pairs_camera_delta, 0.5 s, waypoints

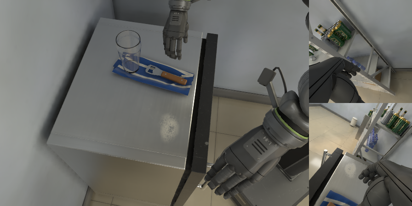R 85 -171 789, 18 56 81, -37 80 -47, 60, tips 12 3 104, 17 75 105, 3 76 105, -10 76 102, -23 76 91. L 140 112 462, -1 50 87, 83 -49 29, 81, tips 13 10 103, 18 -89 104, 3 -90 105, -11 -90 102, -24 -88 86. Camera 775, 1 -50 -87

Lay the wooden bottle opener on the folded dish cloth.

R: position x=+6 y=-10 z=-21 rotation rx=+0.0 ry=+0.3 rz=-0.3 grip=+1 thumb thumb_x=+0 thumb_y=+0 thumb_z=+0 index index_x=+0 index_y=+0 index_z=+0 middle middle_x=+0 middle_y=+0 middle_z=+0 ring ring_x=+0 ring_y=+0 ring_z=+0 little little_x=+0 little_y=+1 little_z=+0 | L: position x=+0 y=+0 z=+0 rotation rx=+0.0 ry=-0.1 rz=+0.0
